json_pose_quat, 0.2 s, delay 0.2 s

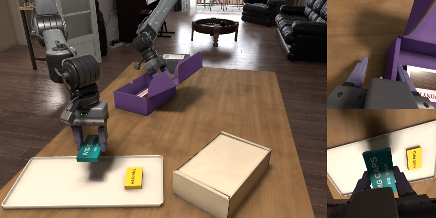R 414 -488 105, 1 -1 -100, 90 44 0, 53. L 300 133 37, 58 0 -82, 1 -100 0, 62. Base. Camera 902 -964 552, -43 77 -46, 87 49 -1
{"right": {"position": [0.414, -0.488, 0.105], "rotation": [0.005, 0.528, 0.850, -0.001], "gripper": 0.053}, "left": {"position": [0.300, 0.133, 0.037], "rotation": [0.001, -0.953, -0.003, -0.304], "gripper": 0.062}, "base": [0.000, 0.000, 0.000]}

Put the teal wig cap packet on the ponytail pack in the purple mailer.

{"right": {"position": [0.372, -0.400, 0.114], "rotation": [0.002, 0.555, 0.832, -0.002], "gripper": 0.051}, "left": {"position": [0.299, 0.134, 0.037], "rotation": [0.001, -0.953, -0.002, -0.304]}}
